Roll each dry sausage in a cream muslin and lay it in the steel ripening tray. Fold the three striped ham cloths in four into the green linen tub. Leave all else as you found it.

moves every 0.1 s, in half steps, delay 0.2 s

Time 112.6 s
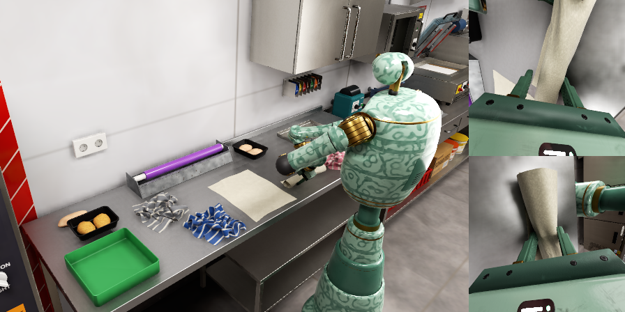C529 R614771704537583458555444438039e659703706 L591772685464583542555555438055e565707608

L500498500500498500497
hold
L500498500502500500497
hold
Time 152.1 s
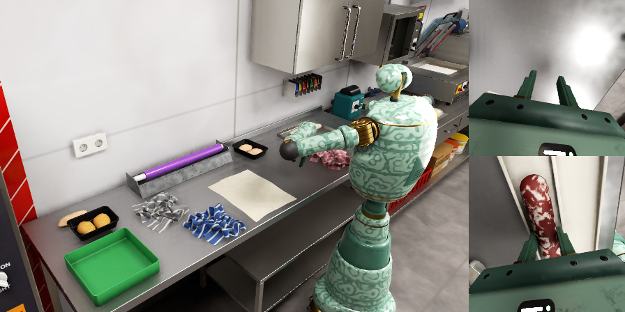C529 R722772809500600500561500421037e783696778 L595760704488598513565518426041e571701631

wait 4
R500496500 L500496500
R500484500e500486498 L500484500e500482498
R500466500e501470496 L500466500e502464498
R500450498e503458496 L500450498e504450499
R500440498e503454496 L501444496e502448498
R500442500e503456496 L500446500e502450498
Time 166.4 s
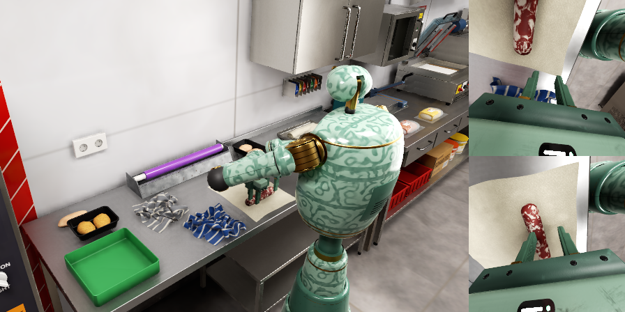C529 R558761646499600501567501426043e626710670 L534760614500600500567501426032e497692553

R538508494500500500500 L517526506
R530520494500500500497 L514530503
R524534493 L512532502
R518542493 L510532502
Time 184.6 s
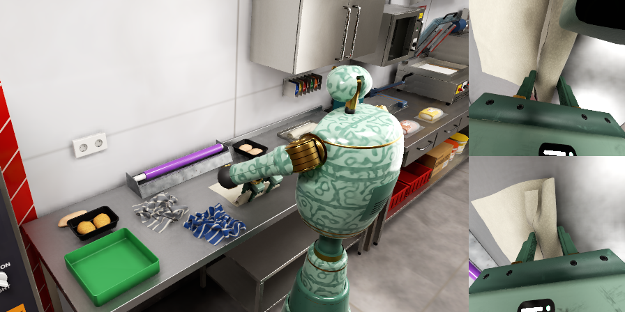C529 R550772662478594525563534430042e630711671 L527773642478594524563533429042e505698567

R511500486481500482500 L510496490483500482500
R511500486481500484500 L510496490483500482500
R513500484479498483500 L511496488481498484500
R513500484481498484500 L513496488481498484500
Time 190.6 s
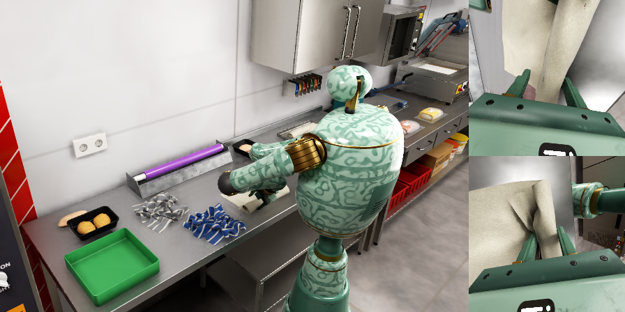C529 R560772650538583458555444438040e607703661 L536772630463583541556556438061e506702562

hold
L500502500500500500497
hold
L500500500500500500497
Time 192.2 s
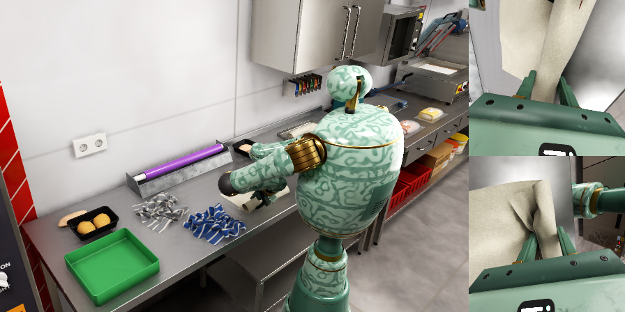C529 R560772650537583458555444438040e607703661 L537772630462583541556556439043e506703562

hold
hold
R505496497500498502515 L500496500
R506492493498498502527 L502496500502500500500
R508492493498498502500
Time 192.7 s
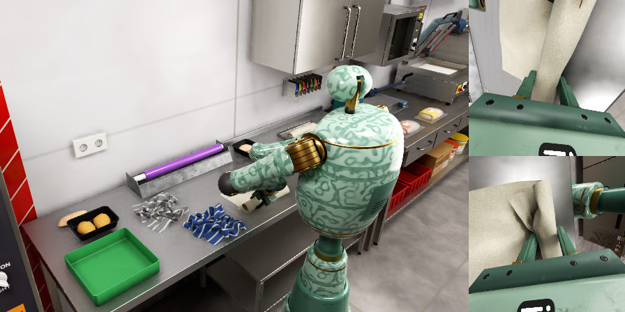C529 R560772650538583458555444438040e607703661 L537772630463583541556555438043e506703562

R505494495500498500504 L502498500502500500497
R502492498 L500498500
R500492500500500500503 L500498498498500498500
R500494502505500505500 L500500498491500492500
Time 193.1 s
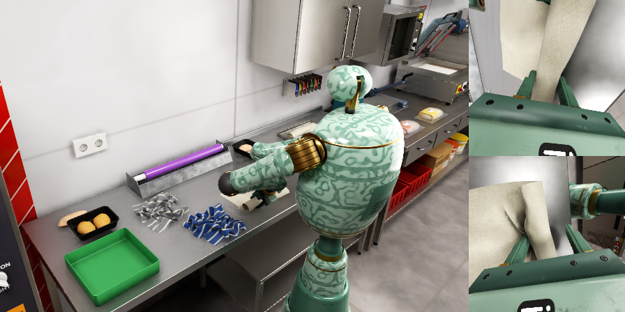C529 R561771649537583458556444439071e609703663 L537772630462583542556556439043e506703562

R497494504512500511507 L500500500483500484500
R494488507517500516500 L500498502479500481500
R494480509520500521500 L502496500478500479500
R494482507524500521500 L502498500478500479500
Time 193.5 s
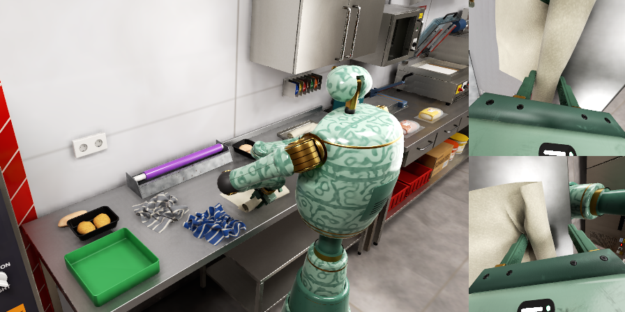C529 R561769649534586462558449437081e612704665 L537772630467587537558549435043e505701562

R498488502524500521500 L502498500479500481500
R500496500524500521500 L502498500479500481500
R502500500524500521503 L500498500478500479500
R500502498524500523500 L500498500478500479500
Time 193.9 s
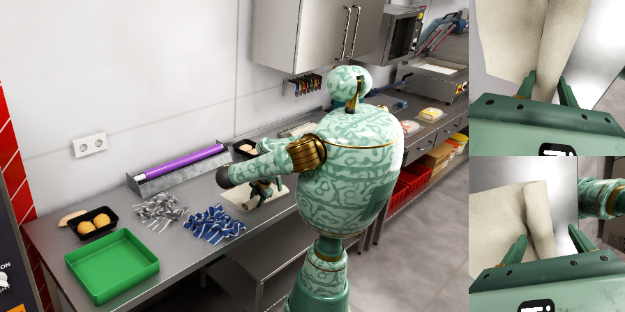C529 R560766651521595477564469430081e619704671 L537772631480596522564529429043e503697565

R500500498524500523500 L500496500479500481500
R500500500524500521500 L502498498477500481500
R500500500524500521500 L502498498478500479500
R500500500524500521500 L500496500480498479500
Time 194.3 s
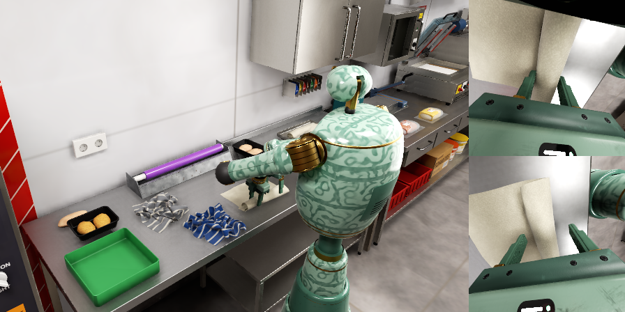C529 R560766651507599492567490427084e626706673 L537772631493599508567511426043e503694568

R500500500526500522500 L500496500479500481500
R500500500524500523500 L500498500477500481500
R500498500524500523497 L500498500477500481500
R500502502524500521500 L500498500480500479500
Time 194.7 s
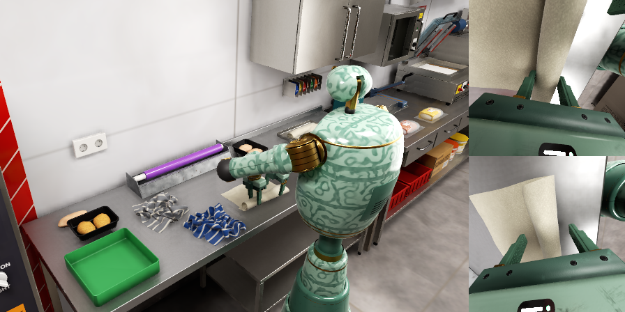C529 R560766651489599512567516427084e631709674 L537772630509599491567487427043e505693573

R498508502526500522497 L500498500478500479500
R495516505526500522500 L500500500477500481500
R492520507522500521497 L502498500479500481500
R492518509517500518500 L502498500479500481500
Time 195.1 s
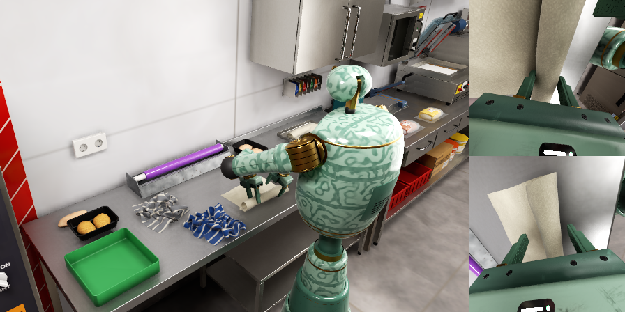C529 R559767651476593527563536431078e635712672 L537772630521595477564468430043e509694578

R494514507512500511497 L500498500479500481500
R500508502 L500498500
R503506496502500502497 L500498500495500495500
R506504493
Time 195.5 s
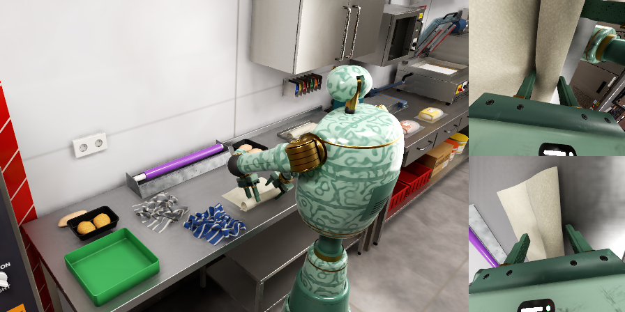C529 R558771653463584541557555438072e637715670 L537772630536585461557447437043e516695586

R506504493500500500497
hold
R503504496500500500497
hold
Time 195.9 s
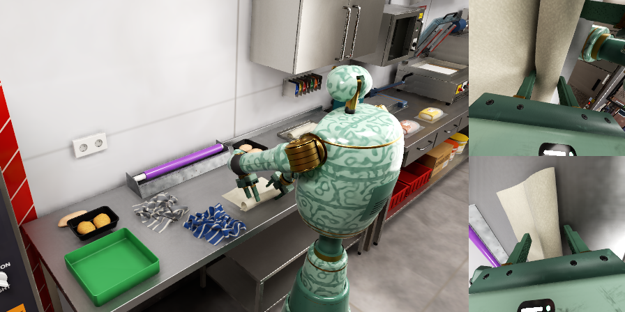C529 R558772652462583542556556439065e638715670 L537772630538583459556444439043e517695587

R502502498500500500497
hold
R500500500500500500497
hold
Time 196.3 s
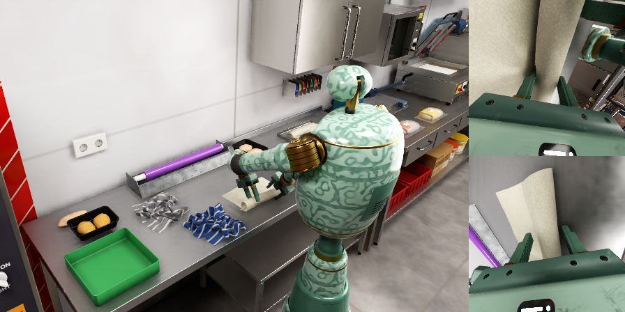C529 R559772652462583542556556439059e638716669 L537772630537583459556444439043e517695587

R500498500500500500497
hold
R500498498500500500497
R500500498
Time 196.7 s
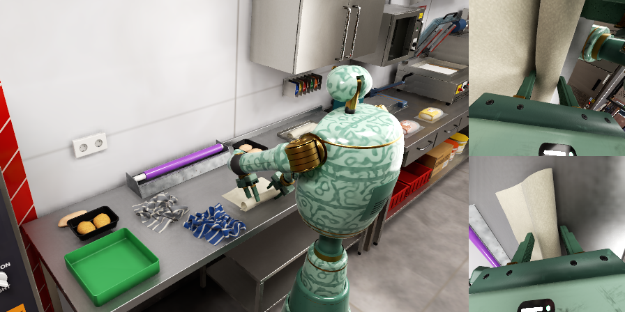C529 R559772652462583542556556439053e638716669 L537772630537583459556444439043e517695587

R500500498500500500497
hold
R500498500500500500497
hold
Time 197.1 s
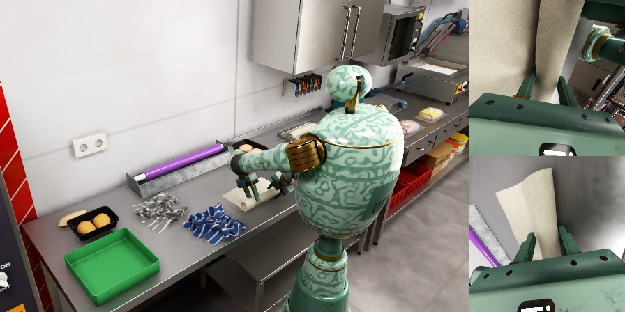C529 R559772652462583542556556439047e638716669 L537772630537583459556444439043e517695587

R500500500500500500497
hold
R502498498500500500497
hold
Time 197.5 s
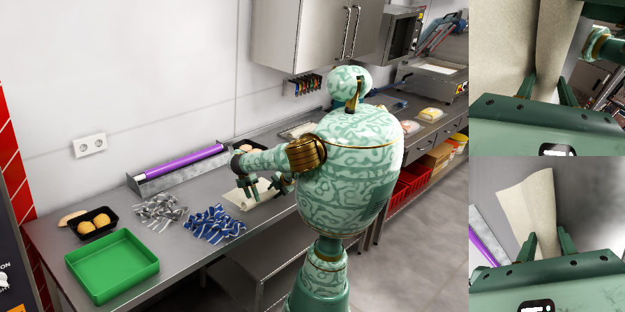C529 R558772652462583542556556439041e638716669 L537772630537583459556444439043e517695587

R500500500500500500497
R500500500
hold
hold
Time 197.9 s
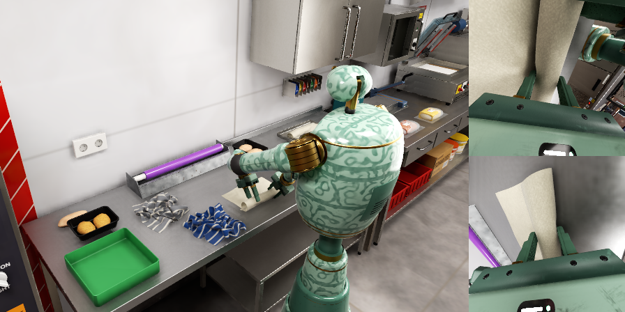C529 R559772652462583542556556439040e638716669 L537772630538583459556444439043e517695587

hold
hold
hold
L500496498
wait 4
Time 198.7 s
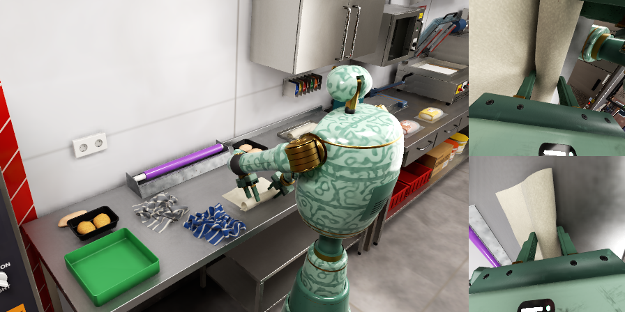C529 R558772652462583542556556439040e638716669 L537772630538583459556444439043e517695587

L502496498500502500513
R500500500500500498500 L504496499500502500524
R500500500498500498497 L505494497
L505492495500500500504
R500500500500500500500 L503492496
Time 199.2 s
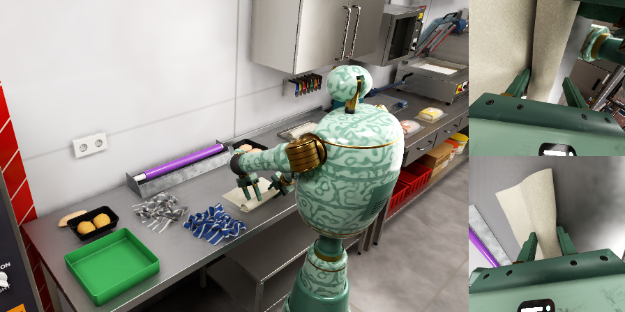C529 R558772652463583542556556439040e638716669 L537771630537583458556444439067e517695587

R500500500500500500500 L500494498502500500504
R502500498491500492500e492490509 L498496500505500505500
R502500498483500484500 L497492504510500510506
R500500498477500481500 L494486507517500516500
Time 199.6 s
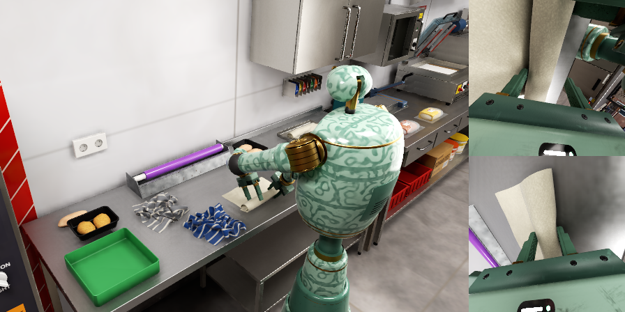C529 R559772652463584541556555438040e637716669 L538770630537584459556445438075e515694586

R500500498478500479500 L494480507523500519500e461474471
R500502498478500479500 L495482505524502521500
R502502498478500479500 L498488502524502521500
R502502498476500479500 L500494500524500521500
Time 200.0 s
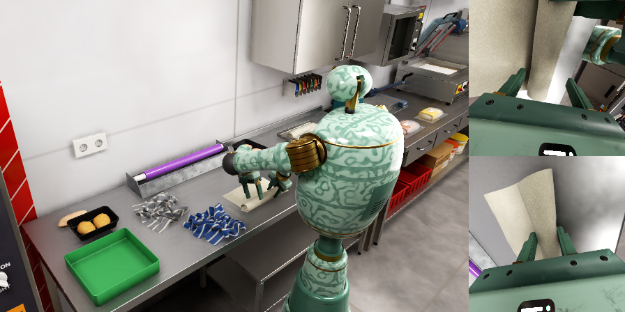C529 R559772652476593528563537431040e635713672 L536767631526592471562461432081e509691581

R502502498478500479500 L500498500524500521503
R502502498477500481500 L500502498524500521500
R502502498477498481500 L500502498524500521500
R502500498478500479500 L502500498524500521500
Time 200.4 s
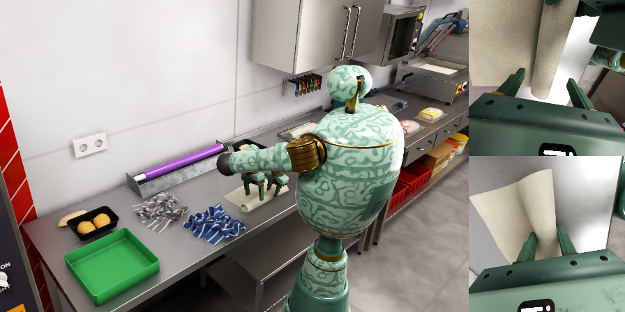C529 R559772652490599512566516427040e631710672 L536766631510599488566484426084e504689575

R502500498478500479500 L502500500524500521500
R500500498478500479500 L500500498524500521500
R500498500477500481500 L500500498524500523500
R502500498477500481500 L498500498524500523500
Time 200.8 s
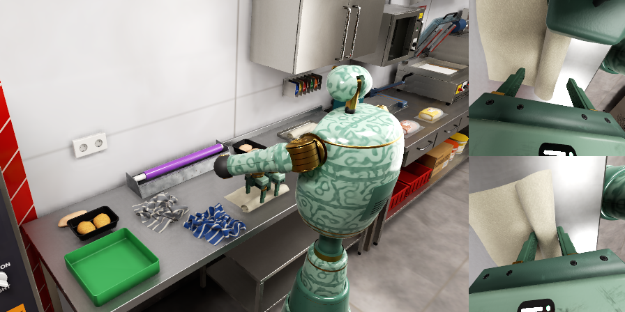C529 R559773651504600496567494426040e626708672 L536766631495600506567507426084e502689570

R502500500477500481500 L500500500524500523497
R502500498478500479500 L500504500524500521500
R502500498478500479500 L498508502524500521497
R502500498479500481500 L495514505524500521500
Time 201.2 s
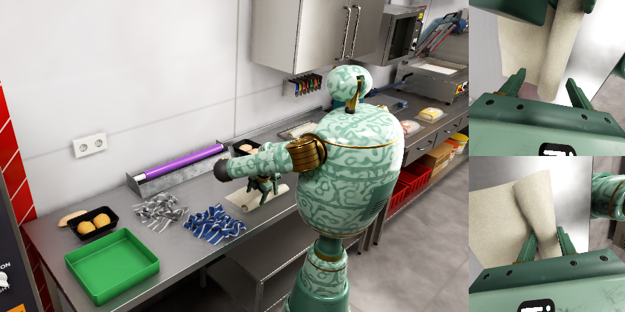C529 R559772651518596479565473429040e620706670 L536766631479595523564531429081e501691567

R500500500479500481500 L492520507524502523497
R500498500480498479500 L494518509519502518500
R502498498479498481500 L494514507512500511497
R502498498486500489500 L498510502
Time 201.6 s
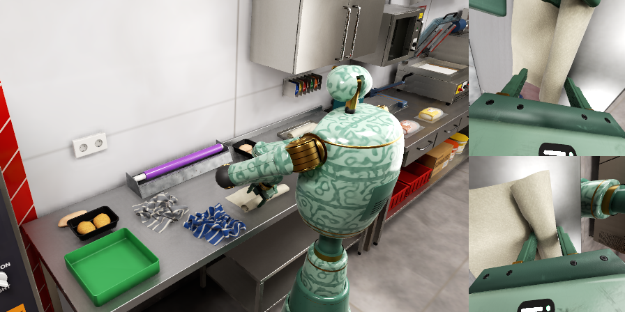C529 R559772651532588465559453435040e612703666 L535770633465586538557552436075e503697565

L501508496502500502497
L505504495
L506506493500500500497
L506506493
